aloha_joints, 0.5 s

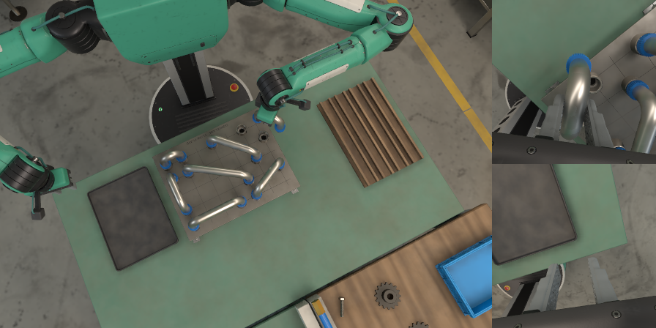R joints 81 85 -78 122 -89 93 -143, 432 -442 1038, -1 0 -100, 0 -100 0, 35. L joints 84 55 -82 135 90 -95 128, 403 205 1036, 0 0 -100, 75 -66 0, 25. Torso joints 678. Base. Camera 771 20 2081, -23 6 -97, 30 95 -1
[1.470, 0.954, -1.433, 2.356, 1.568, -1.651, 2.242, 0.22, 1.406, 1.485, -1.369, 2.131, -1.559, 1.622, -2.492, 0.32, 0.678, 0.000, 0.000, 0.000]

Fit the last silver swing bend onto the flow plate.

[1.491, 0.780, -1.462, 2.312, 1.569, -1.643, 2.463, 0.00, 1.410, 1.486, -1.366, 2.133, -1.555, 1.625, -2.492, 0.32, 0.676, 0.000, 0.000, 0.000]
